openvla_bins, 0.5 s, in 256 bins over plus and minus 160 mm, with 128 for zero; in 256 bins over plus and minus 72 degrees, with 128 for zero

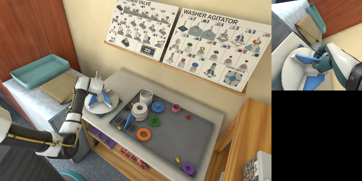R -274 21 980, 9 47 88, -75 -54 37, 20, tips 15 29 124, 24 64 125, 6 64 126, -10 41 61, -21 39 56. Base. Camera 820, 3 -73 -68

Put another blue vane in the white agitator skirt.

125 110 95 128 128 128 51 128 128 128 128 127 128 128 128 128 128 128 130 128 128 129 128 128 128
